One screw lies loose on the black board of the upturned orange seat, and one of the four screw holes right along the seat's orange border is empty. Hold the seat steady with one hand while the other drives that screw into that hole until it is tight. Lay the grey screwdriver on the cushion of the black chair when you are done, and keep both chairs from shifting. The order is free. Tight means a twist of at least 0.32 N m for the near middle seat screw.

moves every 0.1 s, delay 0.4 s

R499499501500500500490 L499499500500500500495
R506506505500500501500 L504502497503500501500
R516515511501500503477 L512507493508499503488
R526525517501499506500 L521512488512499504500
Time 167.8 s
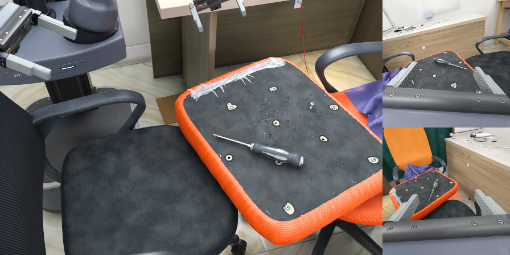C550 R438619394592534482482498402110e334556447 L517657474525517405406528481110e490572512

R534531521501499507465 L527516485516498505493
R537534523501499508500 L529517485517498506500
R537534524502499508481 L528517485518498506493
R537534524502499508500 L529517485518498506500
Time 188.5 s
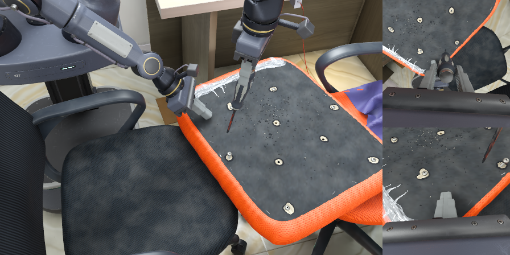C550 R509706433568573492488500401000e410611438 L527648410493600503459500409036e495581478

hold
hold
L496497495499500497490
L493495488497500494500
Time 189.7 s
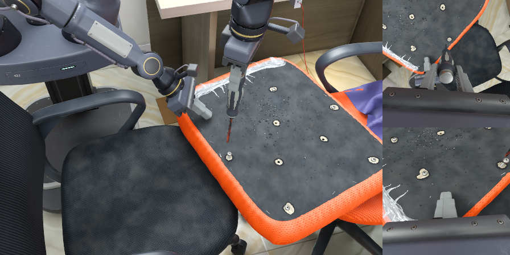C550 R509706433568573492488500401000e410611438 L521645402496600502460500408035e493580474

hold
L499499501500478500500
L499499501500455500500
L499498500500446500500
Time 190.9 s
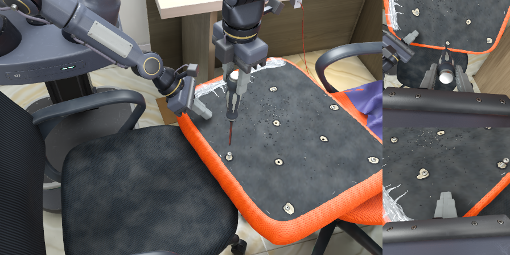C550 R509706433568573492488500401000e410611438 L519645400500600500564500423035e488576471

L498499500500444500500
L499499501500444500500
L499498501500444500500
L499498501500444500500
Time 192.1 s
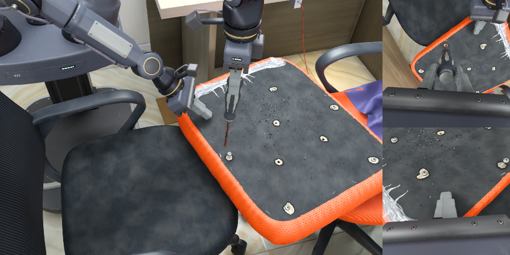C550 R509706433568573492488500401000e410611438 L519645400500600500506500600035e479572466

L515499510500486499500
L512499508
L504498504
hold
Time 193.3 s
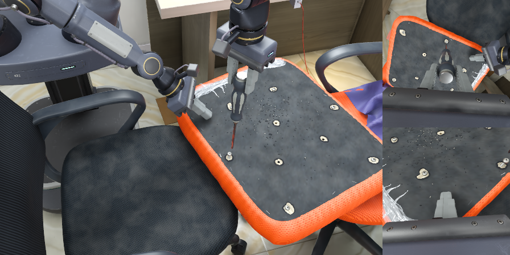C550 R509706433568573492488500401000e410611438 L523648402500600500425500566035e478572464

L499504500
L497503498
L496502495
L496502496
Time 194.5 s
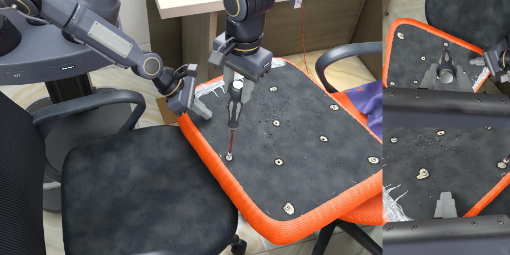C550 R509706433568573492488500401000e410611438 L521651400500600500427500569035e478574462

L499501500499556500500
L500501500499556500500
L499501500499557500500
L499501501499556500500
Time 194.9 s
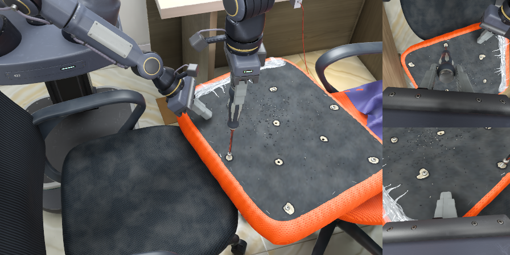C550 R509706433568573492488500401000e410611438 L521651400500600500497500600035e480574464

L499501501500557500500
L499501501500556500500
L499501501500557500500e511506505
L499501501500556500500
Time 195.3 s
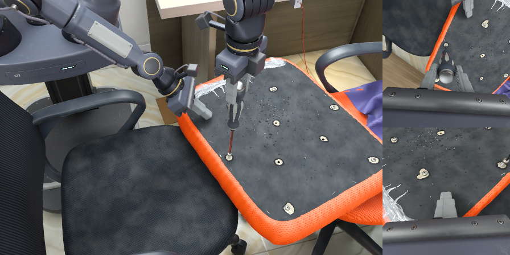C550 R509706433568573492488500401000e410611438 L521651399500600500569500572035e483575466

L499501501500556500500
L499501501500557500500
L499501501500558500500
L499501501500556500500
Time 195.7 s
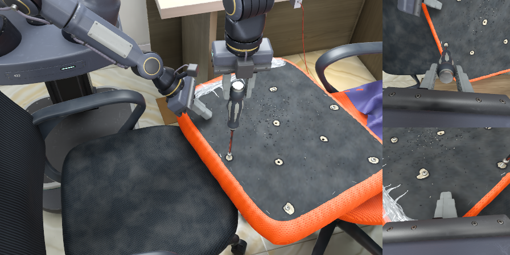C550 R509706433568573492488500401000e410611438 L521651399500600500600500500035e486577468

L499501501500556500500
L499501501500557500500
L499501501500557500500
L499501501500557500500
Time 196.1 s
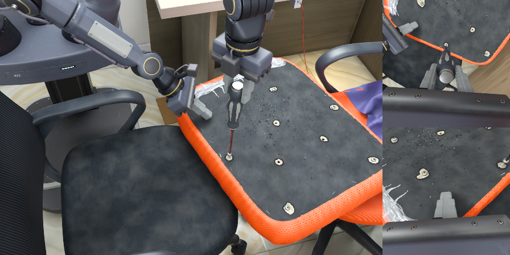C550 R509706433568573492488500401000e410611438 L521651399500600500576500435035e489578470

L499500501500551499500e509508504
L499495501500527500500
L500490501500496500500
L499490501500468500500
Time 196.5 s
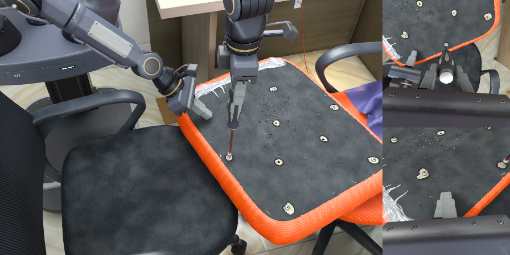C550 R509706433568573492488500401000e410611438 L521651399500600500496500400035e492580471

L499495501500452499500
L499498501500444500500
L499499501500443500500
L499498500500443500500
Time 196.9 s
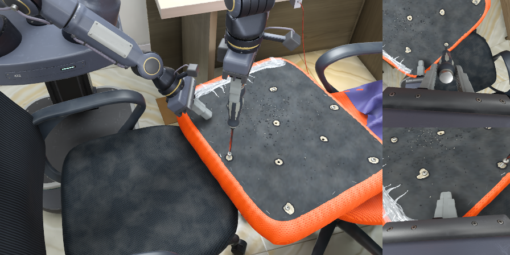C550 R509706433568573492488500401000e410611438 L521649399500600500474500403035e494582472

L499498500500443500500
L499498501500443500500
L499499501500442500500
L499499501500443500500
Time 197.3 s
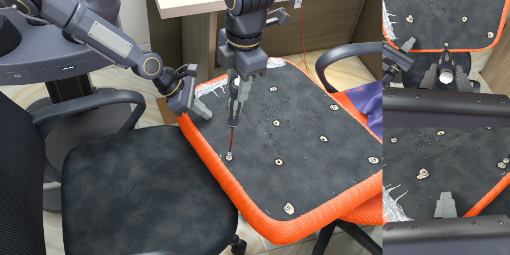C550 R509706433568573492488500401000e410611438 L521649400500600500551500414035e491579471

L499499500500441500500
L499498501500443500500
L499498501500442500500
L498498501500442500500e496498496
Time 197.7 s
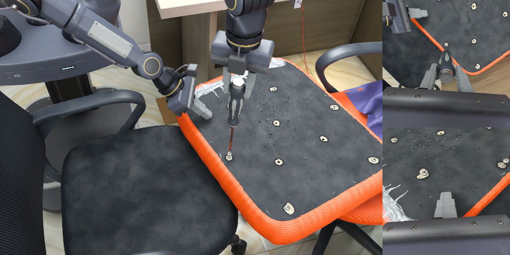C550 R509706433568573492488500401000e410611438 L521649399500600500598500480035e488577470

L498499500500442500500
L499499501500441500500
L499499501500441500500
L499499501500442500500
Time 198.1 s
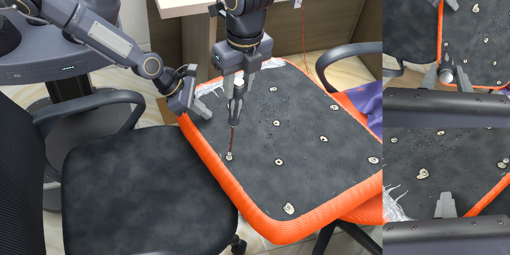C550 R509706433568573492488500401000e410611438 L521649400500600500581500558035e484575468

L499499500500443500500
L499498500500441500500
L499498501500443500500
L499498501500442500500
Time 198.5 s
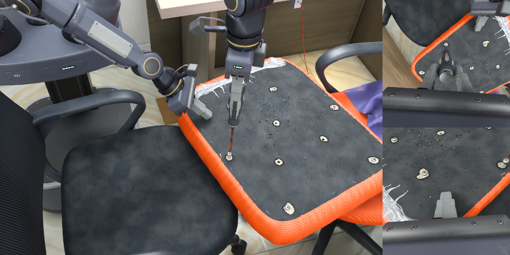C550 R509706433568573492488500401000e410611438 L521649400500600500511500599035e482574466

L499499501500446500500
L499499500500465499500
L499499501500486499500
L499498501
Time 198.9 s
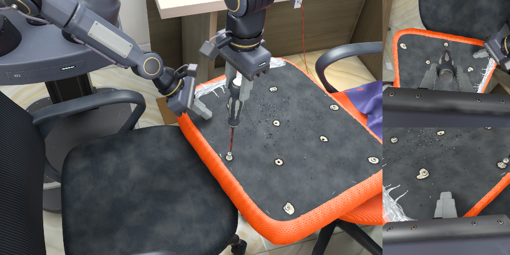C550 R509706433568573492488500401000e410611438 L521649400500600500434500575035e478573463

hold
L499498500500500500500
hold
L499502501500495500500
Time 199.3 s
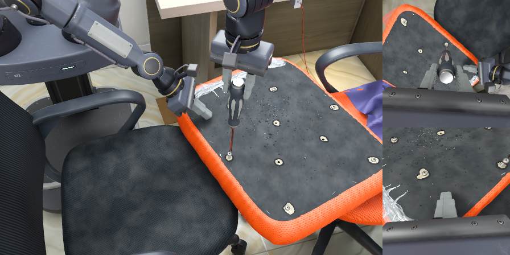C550 R509706433568573492488500401000e410611438 L521649399500600500409500542035e476573462

L499507501500488500500
L499509501500498500500
L499504500500525500500
L499501501500546500500e511503506
L499501501500555500500
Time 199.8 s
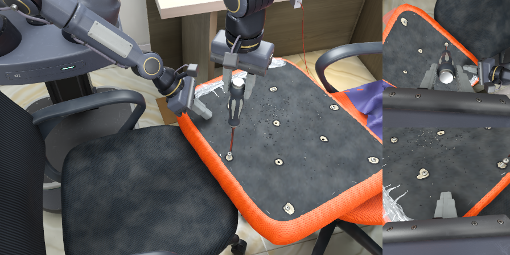C550 R509706433568573492488500401000e410611438 L521649399500600500408500540035e476573461

L500501501499557500500
L499501501500557500500
L499501501500556500500
L499501501500556500500
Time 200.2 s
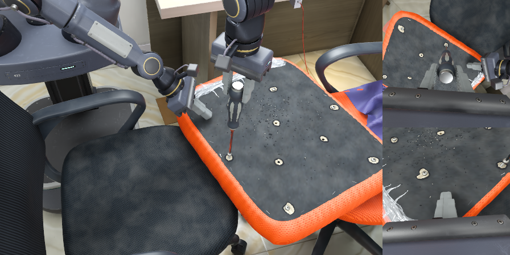C550 R509706433568573492488500401000e410611438 L521651399500600500422500562035e478573462

L500501501500557500500
L499501501500557500500
L499501501500557500500
L499501501500557500500
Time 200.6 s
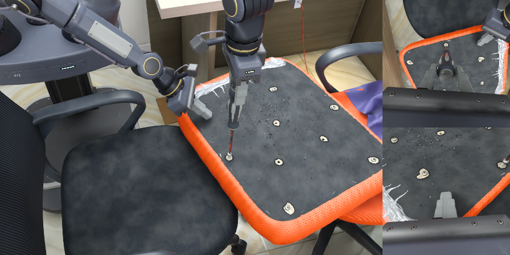C550 R509706433568573492488500401000e410611438 L521651399500600500490500599035e481574465

L499501501500556500500
L499501501500555500500
L499501501500556500500
L499501501500556500500
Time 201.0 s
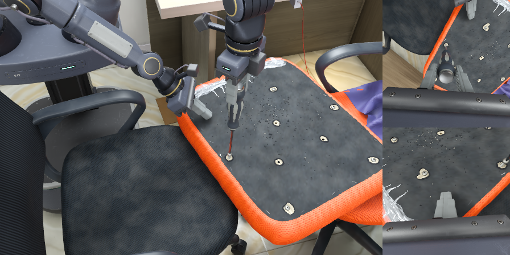C550 R509706433568573492488500401000e410611438 L521651399500600500564500577035e484575467

L499501501500556500500e511507505
L499501501500557500500
L499501501500556500500
L499501501500556500500
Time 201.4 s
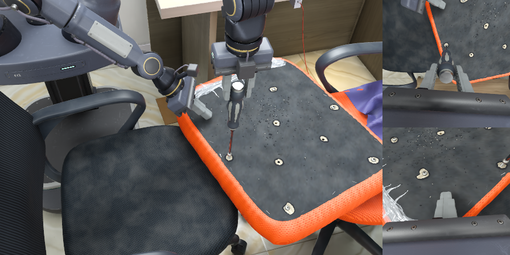C550 R509706433568573492488500401000e410611438 L521651399500600500600500508035e487577468

L499501501500557500500
L499501501500556500500
L499501501500556500500
L499501501500556500500
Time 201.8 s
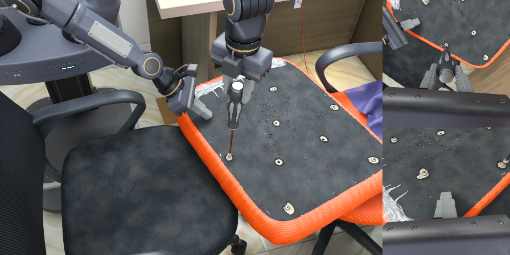C550 R509706433568573492488500401000e410611438 L521652399500600500576500435035e490579470

L500498501500539500500
L500492501500510500500
L499489501499481500500
L498492501499459500500
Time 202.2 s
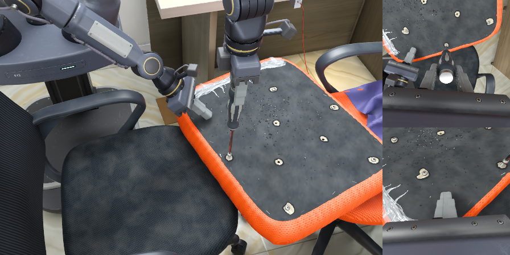C550 R509706433568573492488500401000e410611438 L521652399500600500505500400035e493581472

L498497501500447500500
L499499500501443500500e496499495
L500498500500443500500
L500499501500442500500
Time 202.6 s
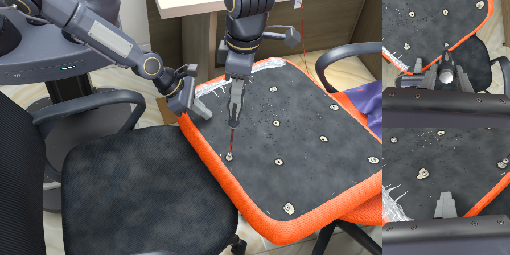C550 R509706433568573492488500401000e410611438 L521650399500600500485500401035e493581472

L499498501500442500500
L498498501500442500500
L499498501500442500500
L499499501500441500500
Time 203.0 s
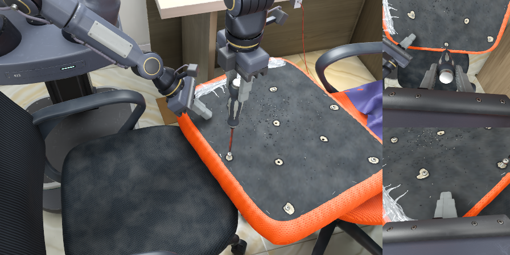C550 R509706433568573492488500401000e410611438 L521649399500600500559500419035e491579471

L499499500500443500500
L499499500500442500500
L499498501500442500500
L499498501500442500500
